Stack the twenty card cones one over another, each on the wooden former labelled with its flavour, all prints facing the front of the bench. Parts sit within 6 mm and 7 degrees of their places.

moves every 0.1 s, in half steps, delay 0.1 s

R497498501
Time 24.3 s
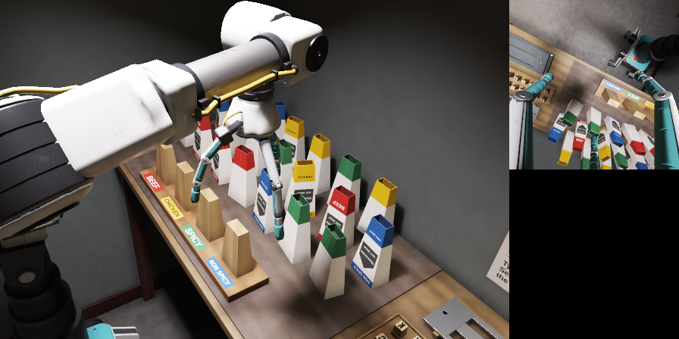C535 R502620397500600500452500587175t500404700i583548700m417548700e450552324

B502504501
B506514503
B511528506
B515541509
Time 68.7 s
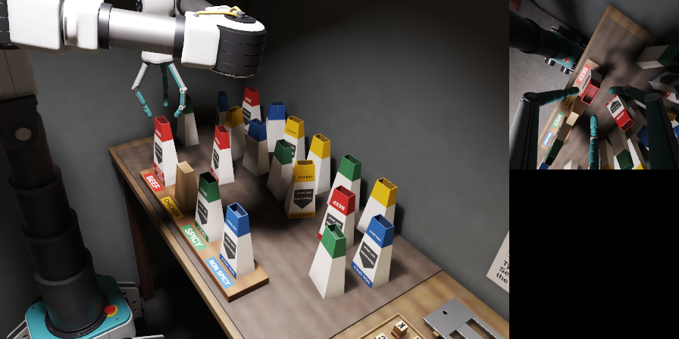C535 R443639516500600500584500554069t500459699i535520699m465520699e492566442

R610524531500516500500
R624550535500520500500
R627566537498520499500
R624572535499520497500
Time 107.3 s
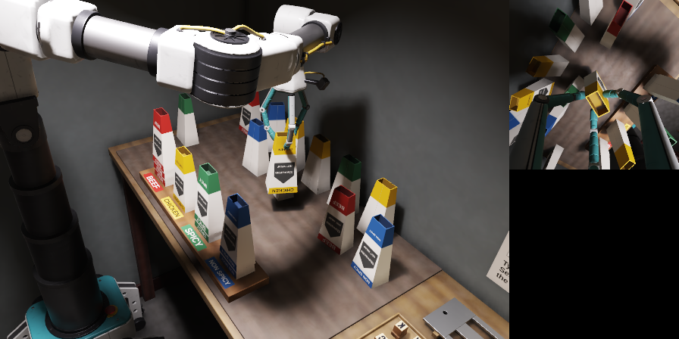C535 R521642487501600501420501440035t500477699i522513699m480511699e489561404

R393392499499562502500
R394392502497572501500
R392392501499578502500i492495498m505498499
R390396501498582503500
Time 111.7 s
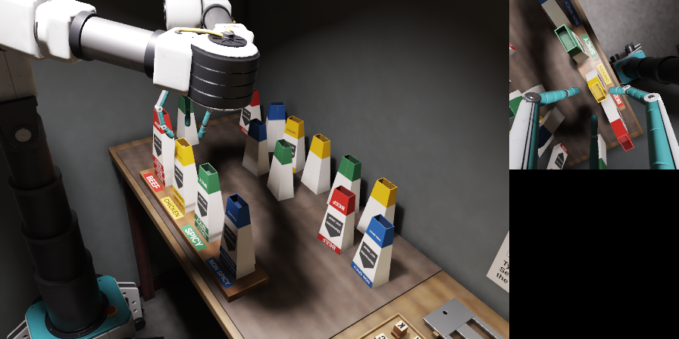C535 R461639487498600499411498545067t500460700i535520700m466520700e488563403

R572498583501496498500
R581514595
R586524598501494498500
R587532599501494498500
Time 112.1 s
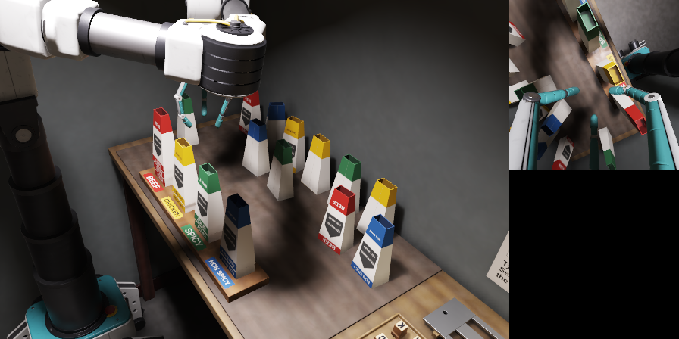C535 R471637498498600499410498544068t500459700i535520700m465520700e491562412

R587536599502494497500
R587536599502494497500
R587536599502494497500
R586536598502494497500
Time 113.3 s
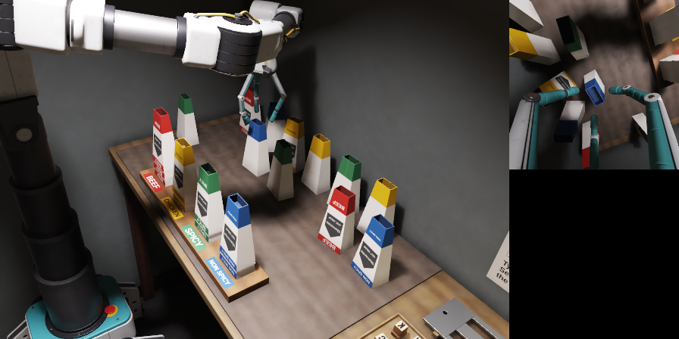C535 R508655539499600500407499537068t500459700i535520700m465520700e490570452

hold
hold
hold
R496526500t500506500i495497500m505497500
R496550500498500499500t500511500i490494500m510494500
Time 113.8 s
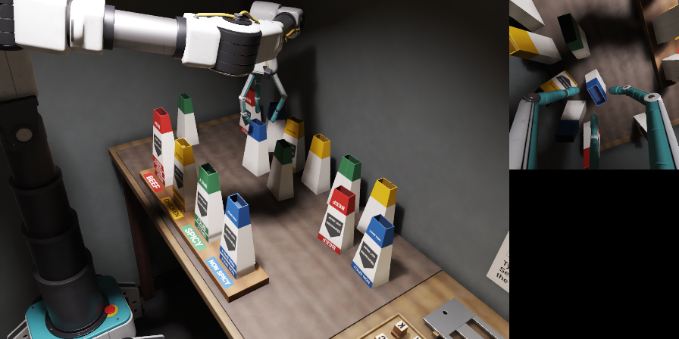C535 R509655539500600500407500537068t500459700i535520700m465520700e489571452

R496560500t500512500i489494500m511494500
R497548501t500512500i489494500m511494500
R497528501t500504499i495497499m505497499
Rt500506499i492495498m508495498
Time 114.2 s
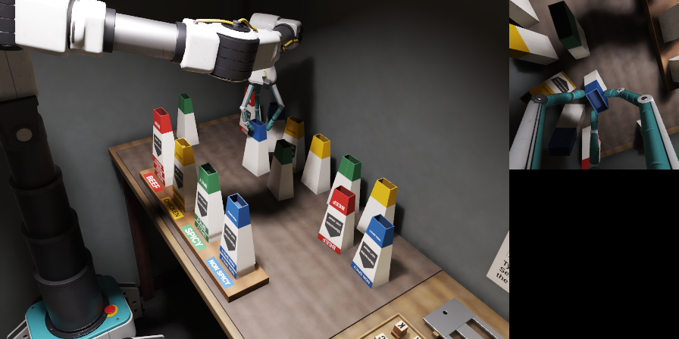C535 R509664539500600499407500537039t500474700i523513700m478513700e488574454

Rt500501500i499499500m501500500
Rt500505500i494496499m506497499
R497500501t500505499i492495498m507497498
R497494501t500506499m507497498
R497470501
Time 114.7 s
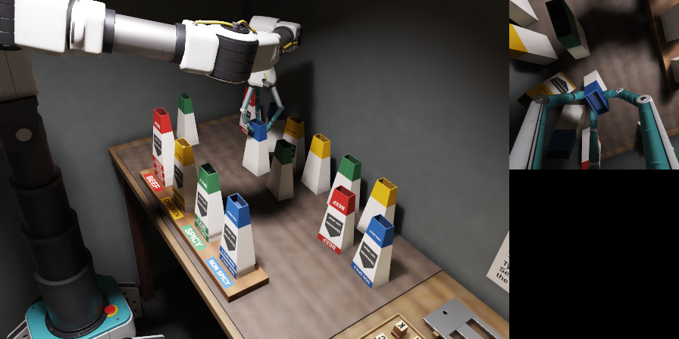C535 R509665539500600500407500537035t500477699i522513700m481510699e488575454

R497436501500498500500
R497396501500488500500t500504499
R496370500500472500500
R496356500500450500500e513428489
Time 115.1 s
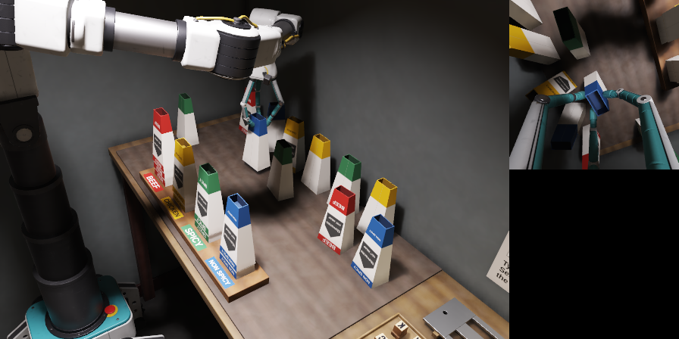C535 R509658539500600500406500535033t500478699i522513699m481509698e489572453

R496354500500430500500e511426493
R497360493500416500500e510428492
R494368483500408500500
R491390460500406500500
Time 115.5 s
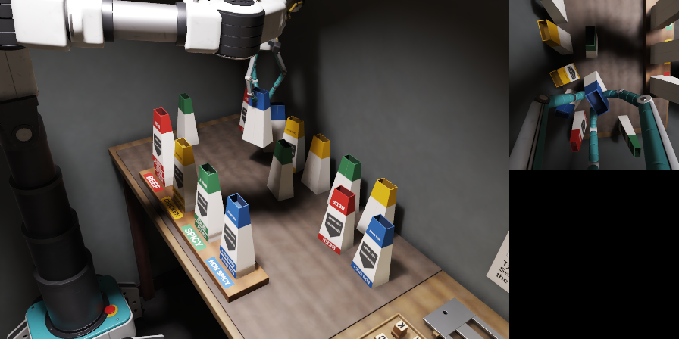C535 R509636539500600500400500504033t500478699i522513699m481509698e491560451

R486412433500404500500
R485436405497404501500
R480450385497402501500
R478462373497402501500
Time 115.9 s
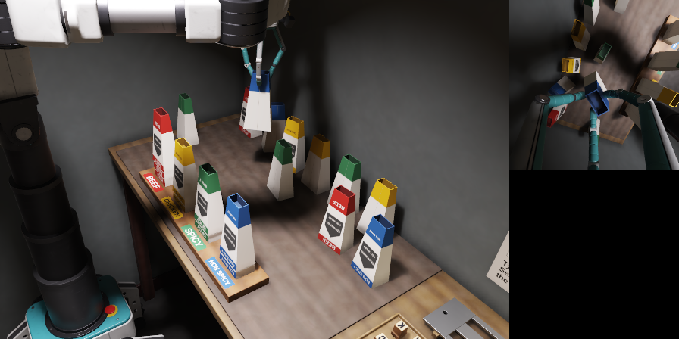C535 R508620530500600500411501454033t500478699i522513699m481509698e493553442

R479466368500402500500
R478468366500404500500m506500499
R478468366499404502500
R476470365497404501500
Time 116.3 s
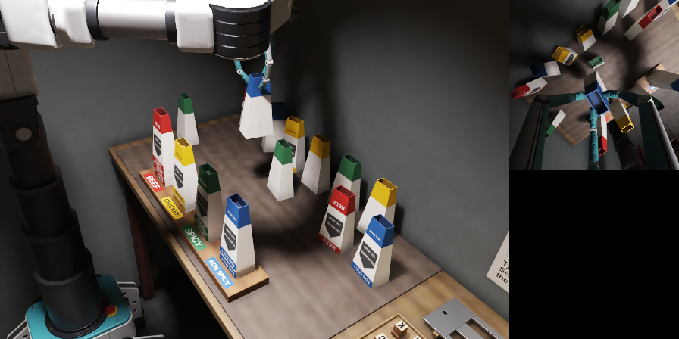C535 R505615510501600500446501416033t500478699i522513699m481509698e493551422

R478470366497404501500
R476470365497402501500
R478468366499402502500
R478470366500402500500
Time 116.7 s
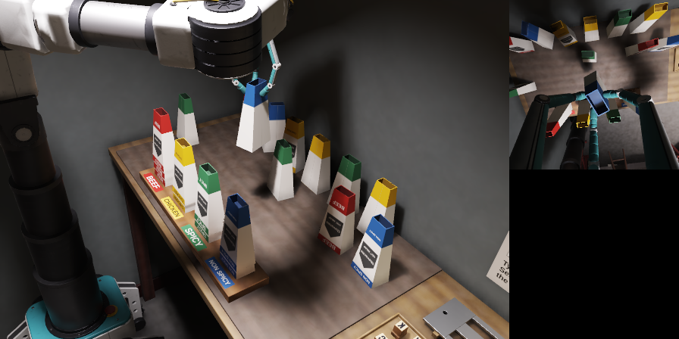C535 R502611489501600500495500400033t500478699i522513699m482509699e488550402

R478470366500404500500
R476470365500404500500
R476470365497404501500
R477474363497406501500
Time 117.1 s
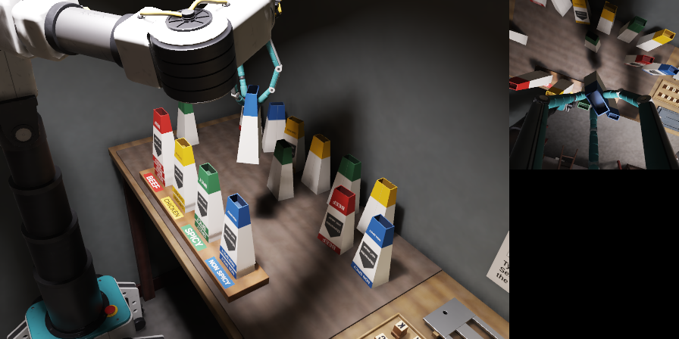C535 R500607470501600501540501408033t500478699i522513699m482509699e479550382

R476482362497412501500
R477494360500428500500
R476504365500446500500
R479508383
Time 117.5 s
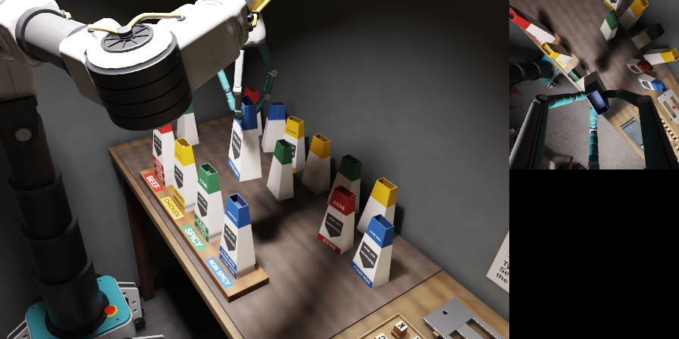C535 R497603448501600501579500438033t500478699i522513699m482509699e465550364

R484508411
R489506444497494501500e449504460
Re473506479
hold
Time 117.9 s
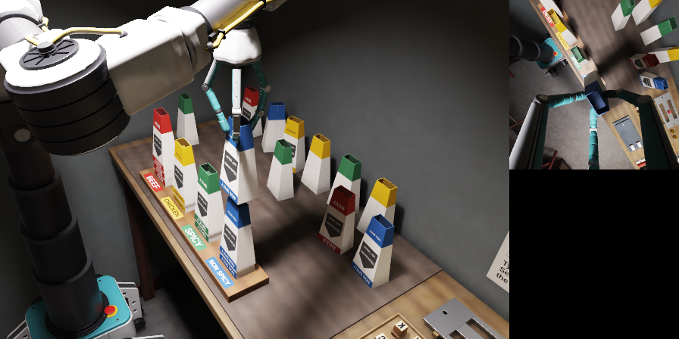C535 R494605429501600501589500453033t500478699i522513699m482509699e452550353

hold
hold
hold
R496524500501500498500
R496556500503498499500
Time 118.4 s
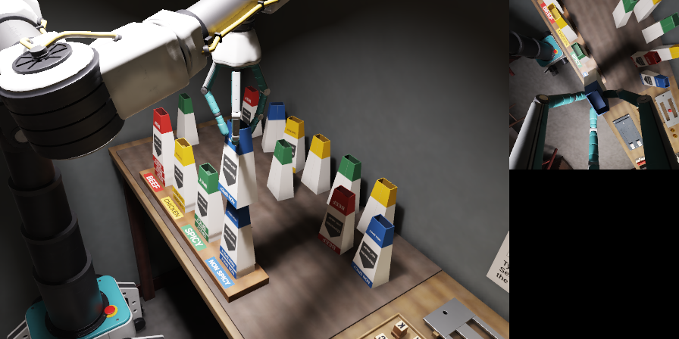C535 R494605428500600500589500454033t500478699i522513699m482509699e451550352

R495594497503498499500
R497620498
R497636498
R497642501501500498500
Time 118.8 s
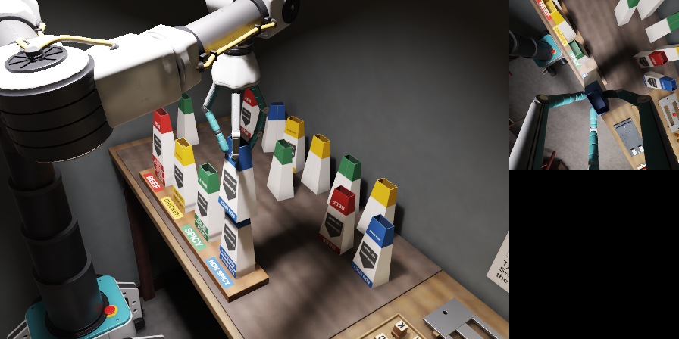C535 R494617427500600501589500454033t500478699i522513699m482509699e448551351

R496628500
R495608501
R495578501
R495554501
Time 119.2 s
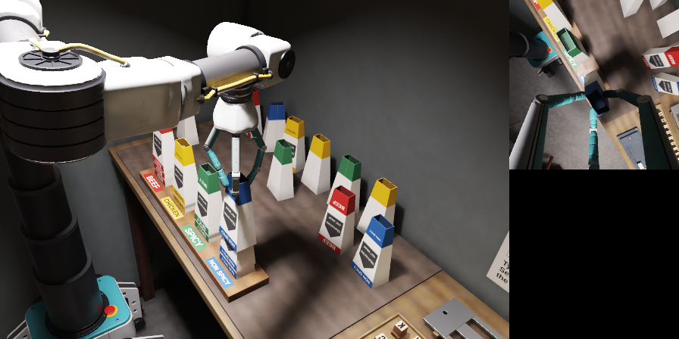C535 R494638427501600502589500454033t500478699i522513699m482509699e449551351

hold
R497512501
hold
R497500501
